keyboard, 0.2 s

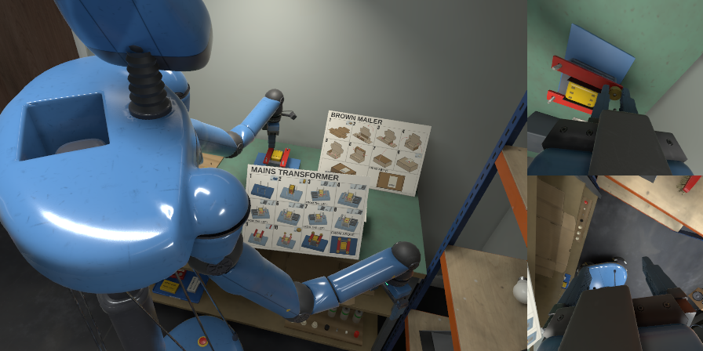R 409 1015 608, 0 100 0, 38 0 -93, 94. L 73 968 1344, 0 100 0, -5 0 100, 23. Base. Camera 1936, 3 65 76, 100 -4 0

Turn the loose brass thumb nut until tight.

L> e24 x22
